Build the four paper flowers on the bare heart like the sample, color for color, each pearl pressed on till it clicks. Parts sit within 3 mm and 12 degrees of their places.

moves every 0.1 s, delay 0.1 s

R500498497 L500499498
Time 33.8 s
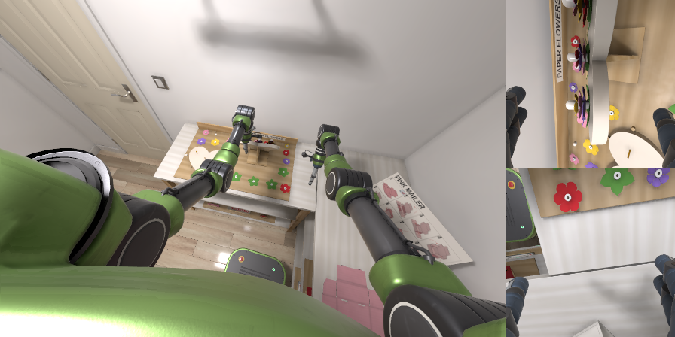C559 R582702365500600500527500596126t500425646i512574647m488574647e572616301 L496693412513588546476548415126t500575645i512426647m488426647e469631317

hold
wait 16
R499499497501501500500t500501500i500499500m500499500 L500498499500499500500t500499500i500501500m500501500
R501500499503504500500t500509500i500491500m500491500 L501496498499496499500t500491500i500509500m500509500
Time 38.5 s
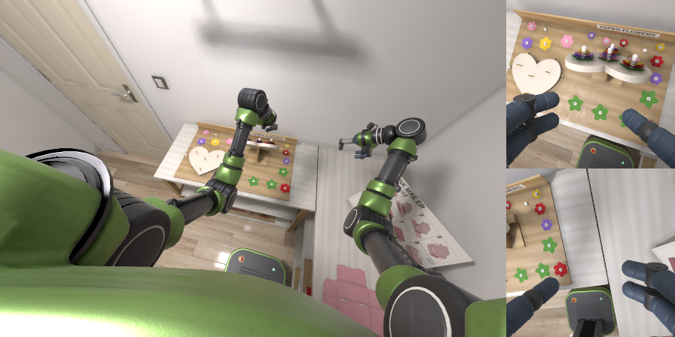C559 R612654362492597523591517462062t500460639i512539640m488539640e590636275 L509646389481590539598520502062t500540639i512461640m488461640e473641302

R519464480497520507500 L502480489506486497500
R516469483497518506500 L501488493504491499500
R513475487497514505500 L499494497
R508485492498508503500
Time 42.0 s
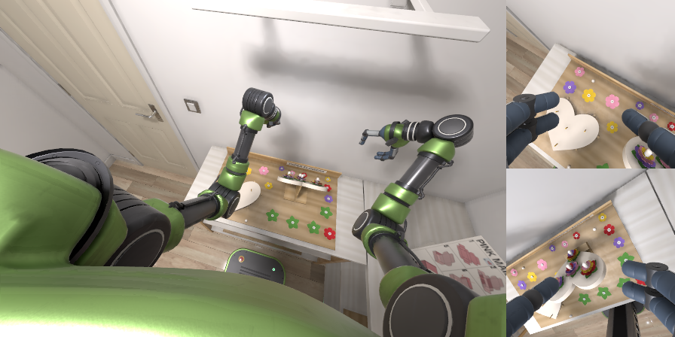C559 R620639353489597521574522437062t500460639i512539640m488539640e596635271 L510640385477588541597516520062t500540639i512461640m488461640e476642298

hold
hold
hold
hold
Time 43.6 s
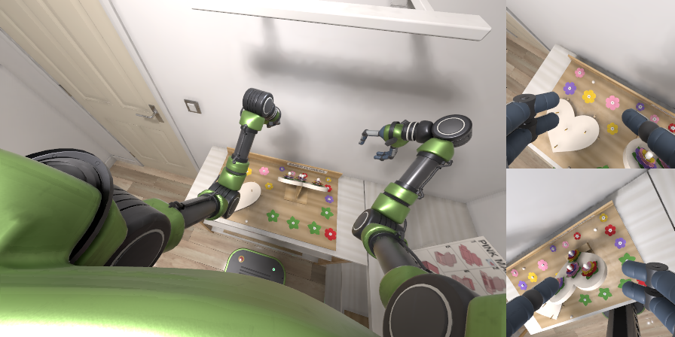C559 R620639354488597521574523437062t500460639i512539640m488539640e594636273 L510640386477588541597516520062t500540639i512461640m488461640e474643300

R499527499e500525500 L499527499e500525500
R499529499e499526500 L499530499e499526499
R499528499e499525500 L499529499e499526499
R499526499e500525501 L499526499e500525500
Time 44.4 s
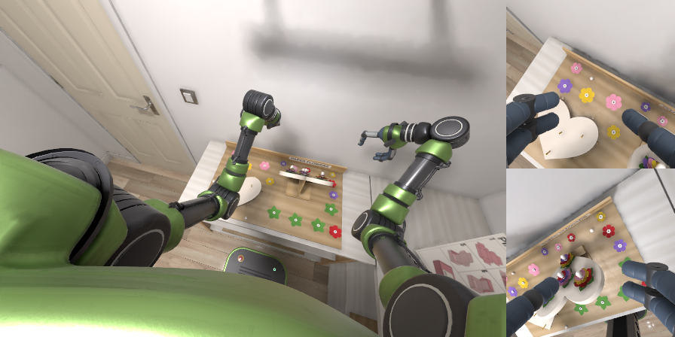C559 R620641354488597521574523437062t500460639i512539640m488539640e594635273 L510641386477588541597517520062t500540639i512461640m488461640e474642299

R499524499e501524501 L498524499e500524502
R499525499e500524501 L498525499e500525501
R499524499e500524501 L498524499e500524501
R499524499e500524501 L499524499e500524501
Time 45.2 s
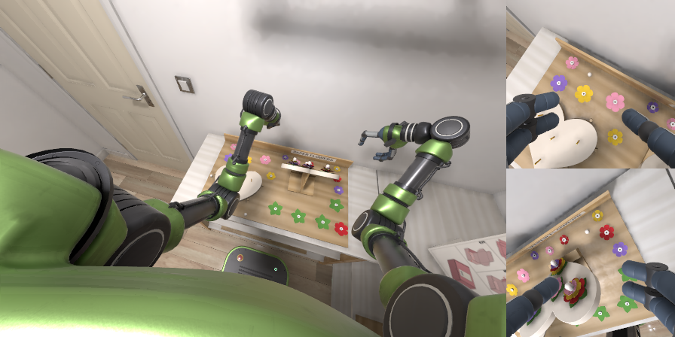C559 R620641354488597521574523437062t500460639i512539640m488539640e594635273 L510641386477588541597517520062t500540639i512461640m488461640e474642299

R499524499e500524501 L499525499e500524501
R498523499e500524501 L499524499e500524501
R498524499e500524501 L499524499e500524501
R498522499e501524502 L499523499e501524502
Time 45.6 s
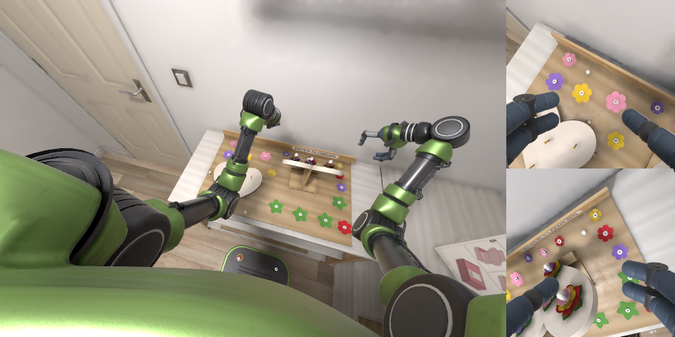C559 R620641354488597521574523437062t500460639i512539640m488539640e594635273 L510641386477588541597516520062t500540639i512461640m488461640e474642299

R499519500e502523503 L499519499e502523504
R499512500e502517504 L499513499e502517504
R499506499
hold
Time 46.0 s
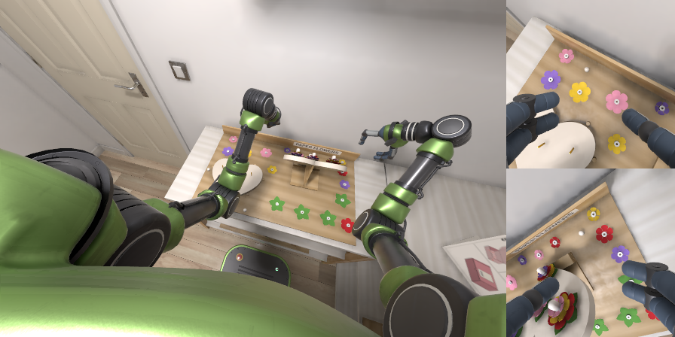C559 R620639354488597521574523437062t500460639i512539640m488539640e595635273 L510639386477588541597516520062t500540639i512461640m488461640e475642300

hold
hold
hold
hold
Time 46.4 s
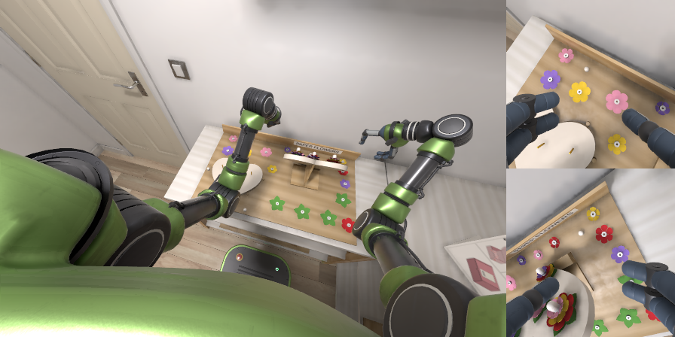C559 R620639354488597521574523437062t500460639i512539640m488539640e595635273 L510639386477588541597516520062t500540639i512461640m488461640e475642300

R490498491500501500500 L488503497498497497500
R479495480501502501500 L475505495497493494500
R466493468501503501500 L460508491495488490500
R457492461502503502500 L451509489494485488500
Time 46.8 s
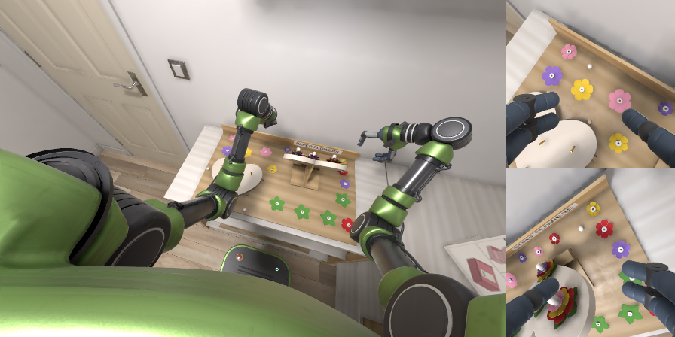C559 R616638350488597522573524436062t500460639i512539640m488539640e592637271 L505641385478590538596513524062t500540639i512461640m488461640e472642299

R453494457501503502500 L445511488493482488500
R452499455500504501500 L443512488493481489500
R453506456498504500500 L442513488493481490500
R454513457497504500500 L442513488493481490500
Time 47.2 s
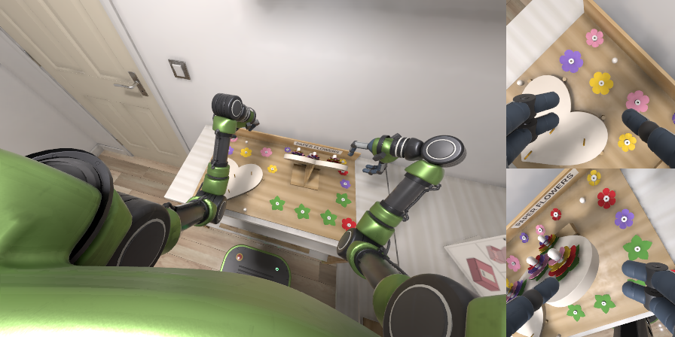C559 R600637336488596524570525433062t500460639i512539640m488539640e584645261 L487645381485595526590502544062t500540639i512461640m488461640e463646296

R456522460495504500500 L441513488493480491500
R458530462494504499500 L440513487494479492500
R461538468493504498500 L439513486494479493500
R463543473493503497500 L439513486494479493500
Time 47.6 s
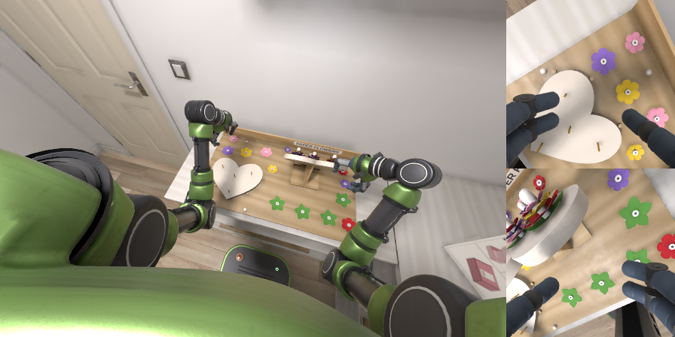C559 R585645322490598519567521428062t500460639i512539640m488539640e571652247 L466649377491598516576496564062t500540639i512461640m488461640e455649290

R466548477492503497500 L439514487494479494500
R467551480492503497500 L439514487494479495500
R468553481492504497500 L439515486494479495500
R468553482492504496500 L440514486495479496500
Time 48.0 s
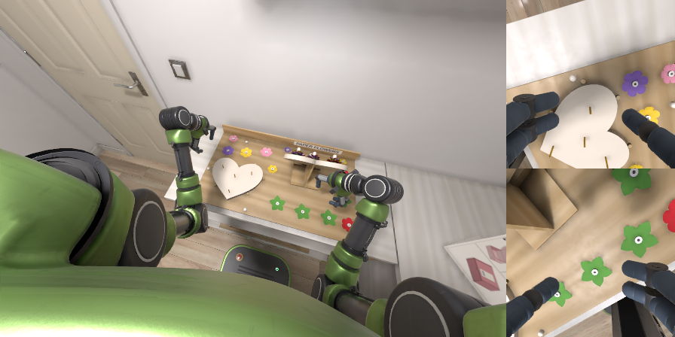C559 R573662314495599510564511424062t500460639i512539640m488539640e560655230 L444655372497600507557496582062t500540639i512461640m488461640e448651286

R470554483493504496500 L447512488495481497500
R473553485494503497500 L457509490496484498500
R481549488496502498500 L473506494
R489541492
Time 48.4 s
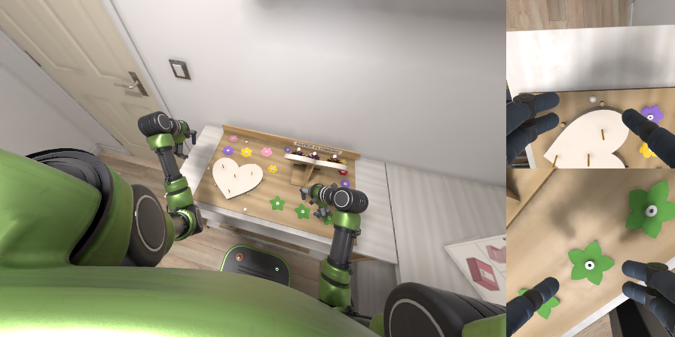C559 R563681308500600501561501421062t500460639i512539640m488539640e556655216 L427659368501600500537499593062t500540639i512461640m488461640e444651284

R495526496 L498500499500499501500
R499512498500500500500
hold
R500500499
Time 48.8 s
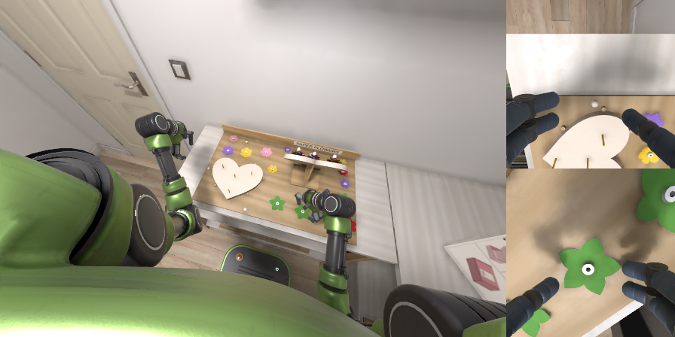C559 R561690307500600500561500421062t500460639i512539640m488539640e556654210 L425659368500600500535500593062t500540639i512461640m488461640e443651284

L500499498
R500501499
R500509499500501500500
R500518499
R500520499
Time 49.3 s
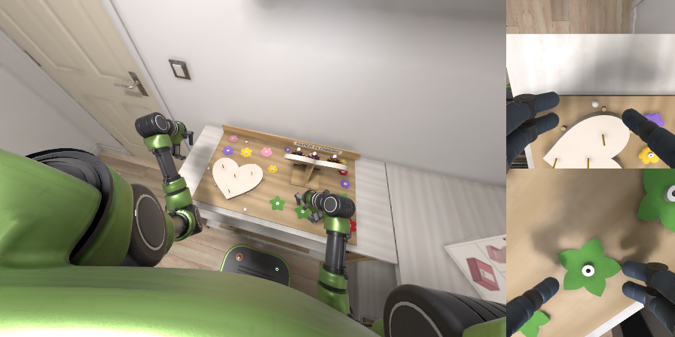C559 R561692307500600500560500420062t500460639i512539640m488539640e556654210 L425659368500600500536500593062t500540639i512461640m488461640e443651283

R500516500501501500500
hold
R500503499
hold
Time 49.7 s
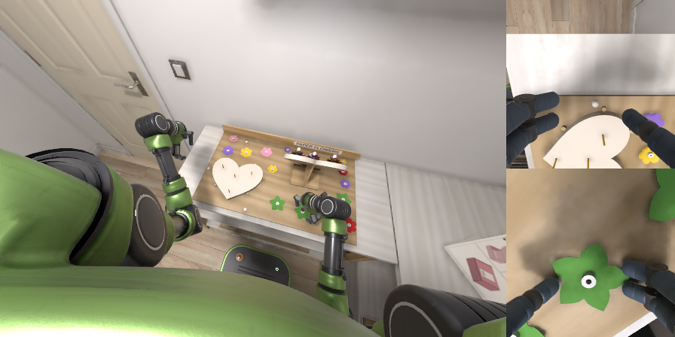C559 R561697307500600500559500420062t500460639i512539640m488539640e555654209 L425659368500600500536500593062t500540639i512461640m488461640e443651283

hold
Rm500501500
hold
hold
R501500499
R501501500i500501500
hold
Rm500501500
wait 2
R501505499t500508491i500492491m500492491
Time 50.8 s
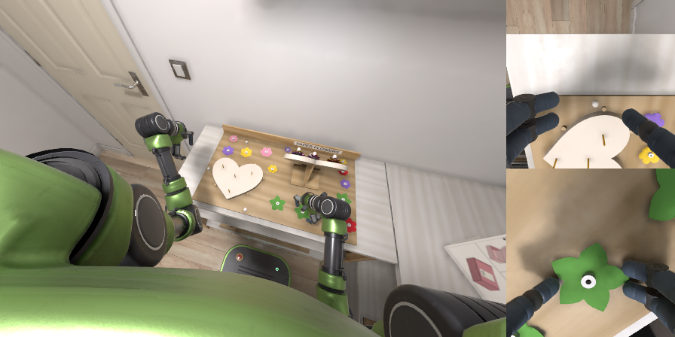C559 R561697307500600500559500419062t500460639i512539640m488539640e556654209 L425659368500600500536500593062t500540639i512461640m488461640e443651284

R501508499t500512491i500488491m500488491
R501508499t500509494i500492495m500492495
R501505499t500500499i500501500m500500499
Rt500499500i500501500m500501500
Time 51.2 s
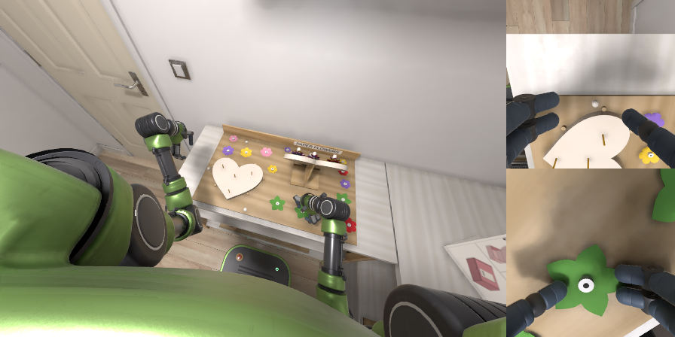C559 R561699307500600500559500420044t500470631i512530632m488531632e555654209 L425659368500600500536500593062t500540639i512461640m488461640e443651284

Rt500501498i500499498m500498498
R500504499t500502498i500498498
hold
R500501499
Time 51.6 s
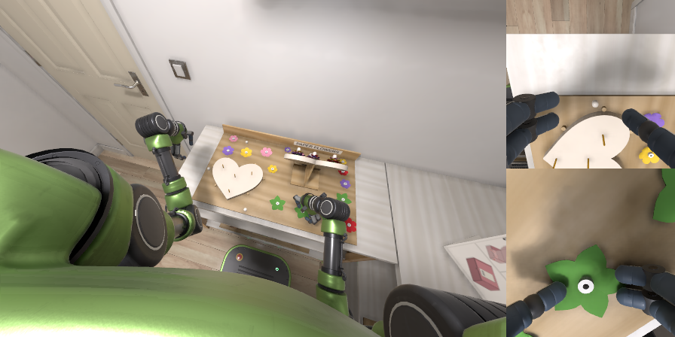C559 R561699307500600500559500419044t500469629i512530630m488531630e555654209 L425659368500600500536500593062t500540639i512461640m488461640e443651284

R500498499
R501494499
R499489500
R491484504500498500500
R480481509500496500500
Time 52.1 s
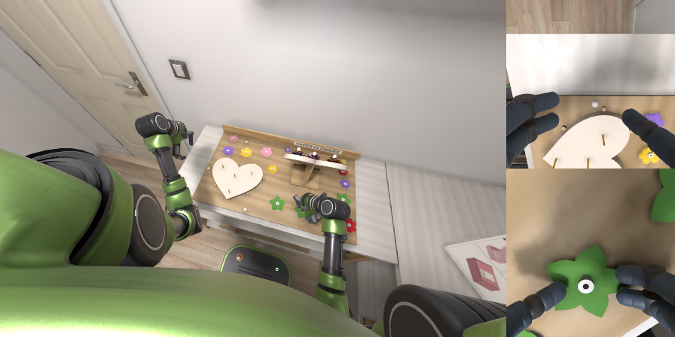C559 R561698307500600500559500420045t500469629i512530631m488531630e555654209 L425659368500600500536500593062t500540639i512461640m488461640e443651283

R466482516500494500500
R455484522500492501500
R448486526500491501500
R445487527500490501500
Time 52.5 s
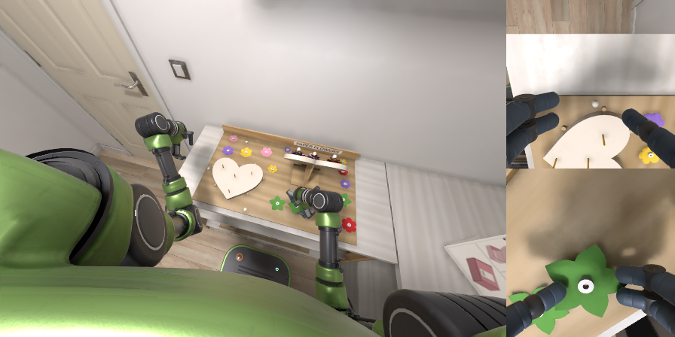C559 R551692313501600500564500423045t500469629i512530631m488531630e558655215 L425659368500600500536500593062t500540639i512461640m488461640e443651284

R444488527500490500500
R445488527500490500500
R445489527501491501500
R445489527501491501500
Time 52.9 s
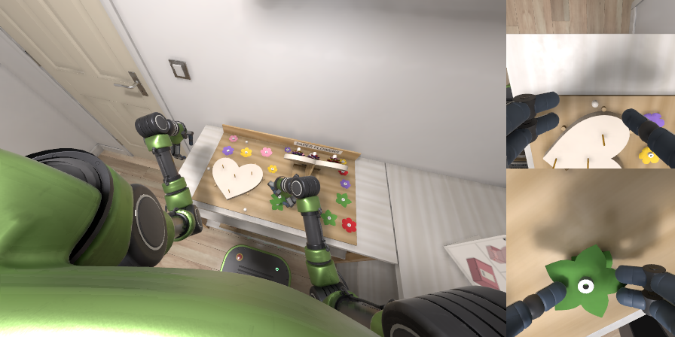C559 R529687323501600500574499433045t500469629i512530631m488531630e558655232 L425659368500600500536500593062t500540639i512461640m488461640e443651283

R445489527501490501500
R445488527500490501500
R446489527500490501500
R446489528500491501500
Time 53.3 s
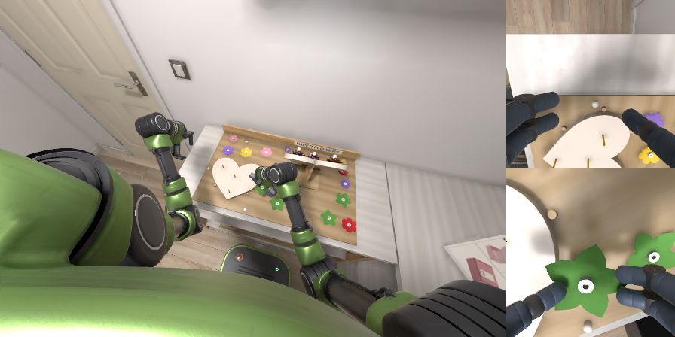C559 R511684332501600500581500441045t500469629i512530631m488531630e553654244 L425659367500600500536500593062t500540639i512461640m488461640e443651283

R445490527501490501500
R445491527501490501500
R445494527501490500500
R445496527500491500500
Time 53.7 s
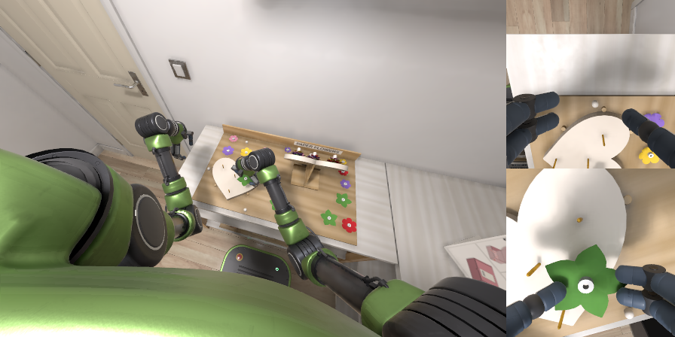C559 R492681342500600500587500451045t500469629i512530631m488531630e544649259 L425659367500600500536500593062t500540639i512461640m488461640e443651283

R445498527500491501500
R446500526500490501500
R453504522501491501500
R463506517501493501500
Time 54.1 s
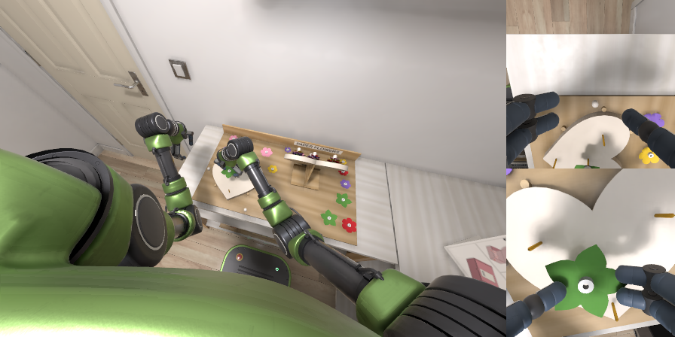C559 R472680352501600500592499462045t500469629i512530631m488531630e532639272 L425659367500600500536500593062t500540639i512461640m488461640e443651283

R479505510
R491502504
hold
hold
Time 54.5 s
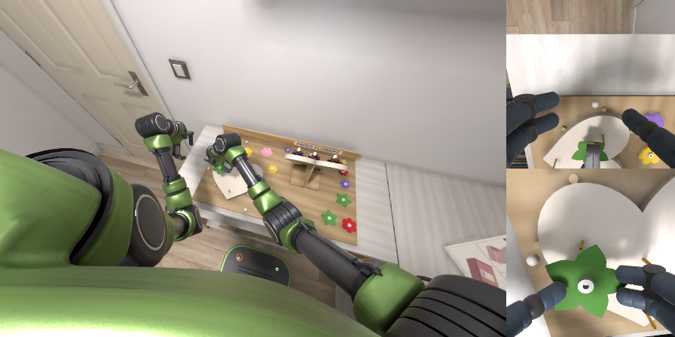C559 R462682357500600500595500468045t500469629i512530631m488531630e526632278 L425659367500600500536500593062t500540639i512461640m488461640e444651283

hold
hold
hold
R505503514
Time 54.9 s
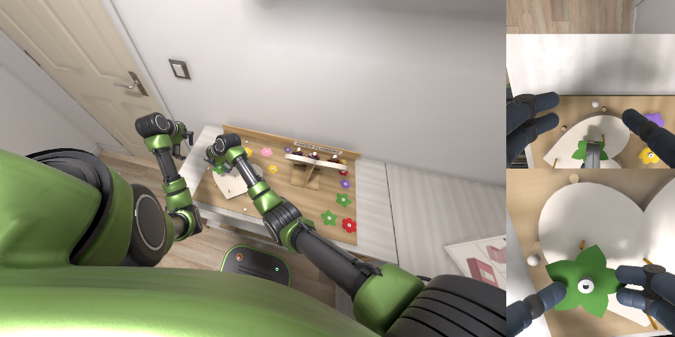C559 R462682357500600500595500467045t500469629i512530631m488531630e526633278 L425659367500600500536500593062t500540639i512461640m488461640e443651283

R508506526
R508507525
R505507513
R502506502
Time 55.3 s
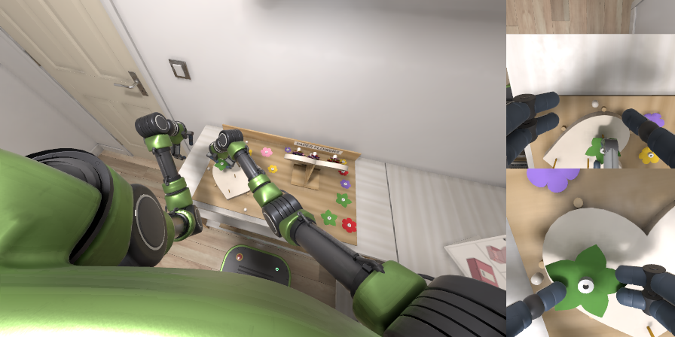C559 R464685364500600500595500467045t500469629i512530631m488531630e525628284 L425659367500600500536500593062t500540639i512461640m488461640e443651283

R501506498
R500507498
R500510498
R500517499
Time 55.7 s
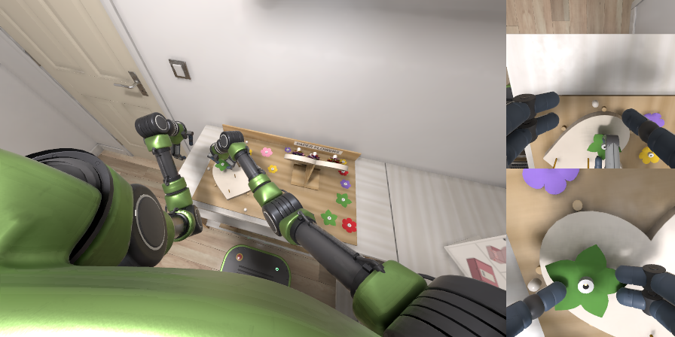C559 R464687365500600500595500467045t500469629i512530631m488531630e525628284 L425659367500600500536500593062t500540639i512461640m488461640e443651283

R501523499
R501519499
hold
hold
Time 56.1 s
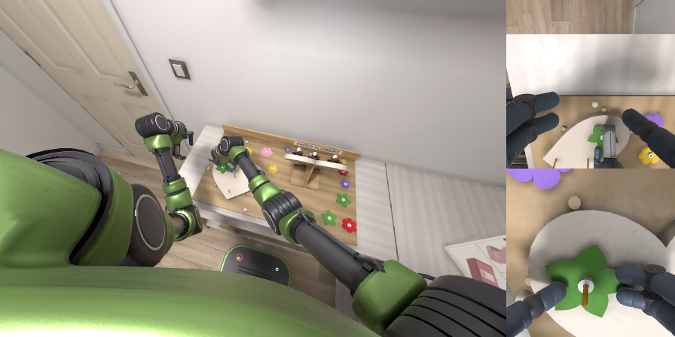C559 R464694364500600500595500467045t500469629i512530631m488531630e525627285 L425659367500600500536500593062t500540639i512461640m488461640e443651283

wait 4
R501498499
hold
hold
hold
R500497499i500498500m500497500
R499495499t500500502i500500502m500499502
R499492499t500496506i500503505m500502505
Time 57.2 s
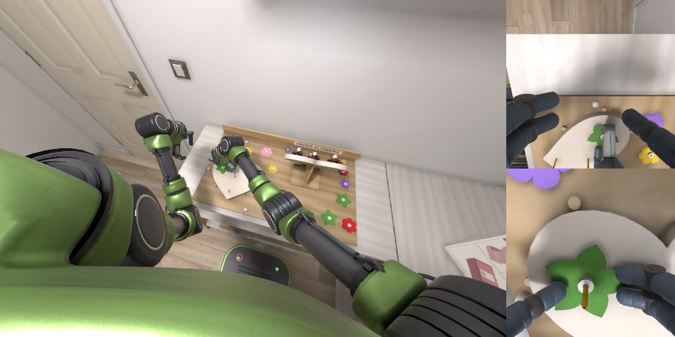C559 R464694365500600500595500467045t500469629i512530631m488531631e525627285 L425659367500600500536500593062t500540639i512461640m488461640e443651283

R499490499t500493509i500507508m500505507
R500487499t500492508i500505506
R501483498t500495504i500506505m500507505
R501475499i500503502m500504503
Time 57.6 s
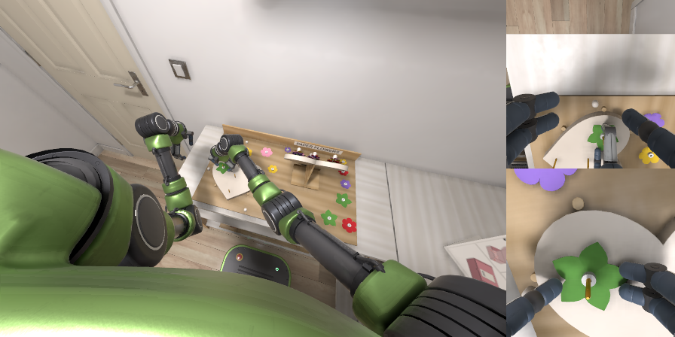C559 R463690365500600500595500467058t500461638i512537639m488536638e525627284 L425659367500600500536500593062t500540639i512461640m488461640e443651283

R504470497t500499500
R514471491500503500500
R528478481500507500500
R542486473500510500500
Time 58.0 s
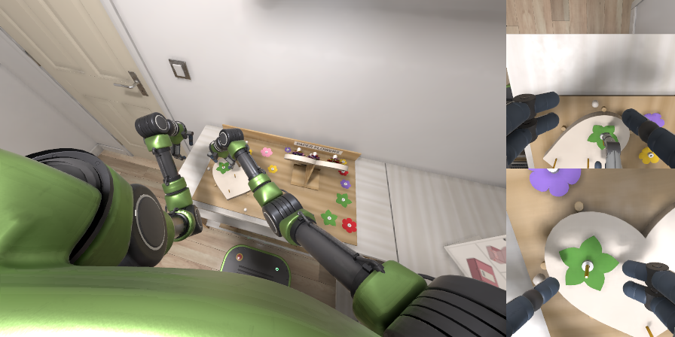C559 R465682364500600501594500467062t500460639i512539640m488539640e526629283 L425659367500600500536500593062t500540639i512461640m488461640e444651283

R551492468501512500500
R555496466501513499500
R556499465500514499500
R556501466500514499500
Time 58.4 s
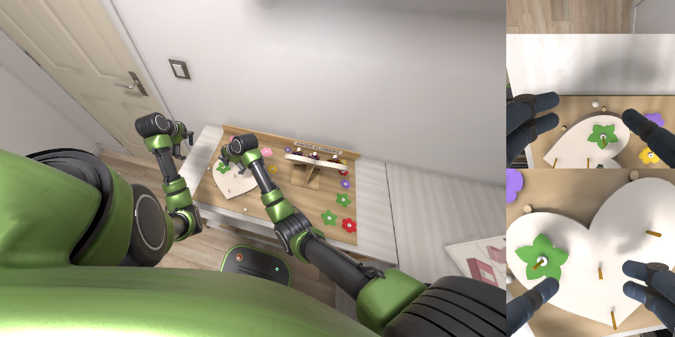C559 R483678353500600502588501452062t500460639i512539640m488539640e539644267 L425659367500600500536500593062t500540639i512461640m488461640e443651283

R556503466500514500500
R557504467501513500500
R557504467501513500500
R557504468501514500500
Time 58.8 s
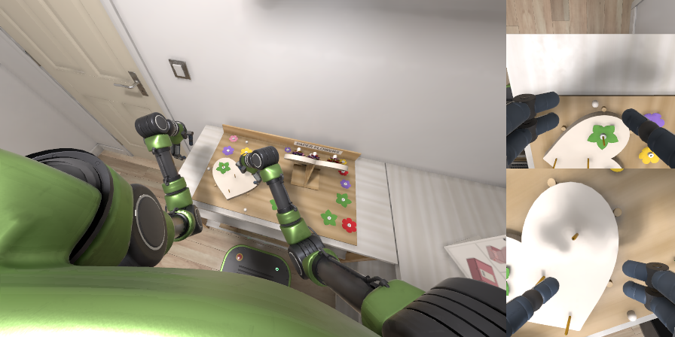C559 R503679341500600503579502438062t500460639i512539640m488539640e550652251 L425659367500600500536500593062t500540639i512461640m488461640e443651283

R557505469500514500500
R557505470500514499500
R557506470500514499500
R557505471500514500500
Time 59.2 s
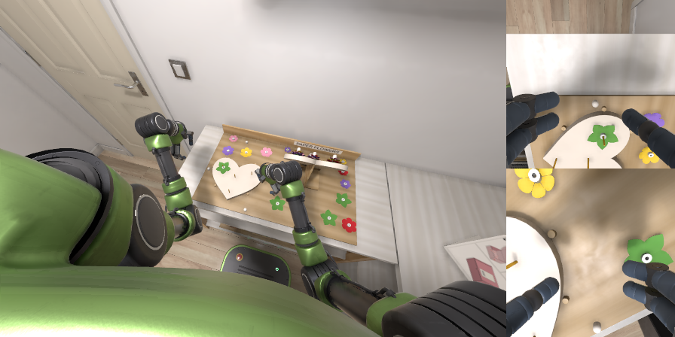C559 R521681332500600503569503427062t500460639i512539640m488539640e555655239 L425659367500600500536500593062t500540639i512461640m488461640e443651283

R558505472500513500500
R559505473501513500500
R560505474501514500500
R560505476500514500500
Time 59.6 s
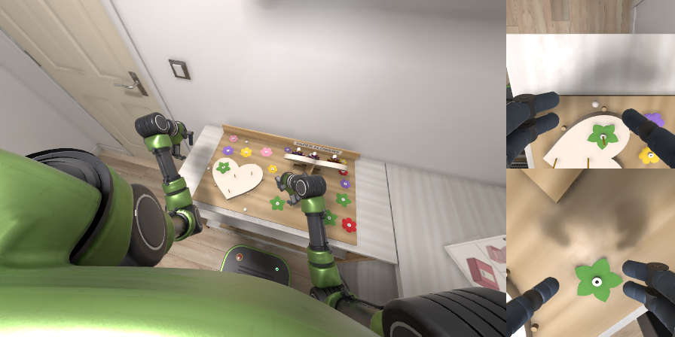C559 R541683323500600504556503417062t500460639i512539640m488539640e559655224 L425659367500600500536500593062t500540639i512461640m488461640e443651283

R561505479500515500500
R562505483500515499500
R563504487500515499500
R563504493499515500500
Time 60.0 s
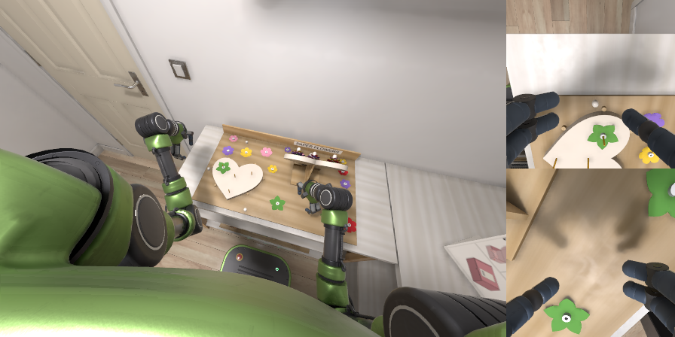C559 R565685315500600505537504407062t500460639i512539640m488539640e556655214 L425659368500600500536500593062t500540639i512461640m488461640e443651284

R564504499499515500500
R564504505498515500500
R564504510498515500500
R563504514498516500500
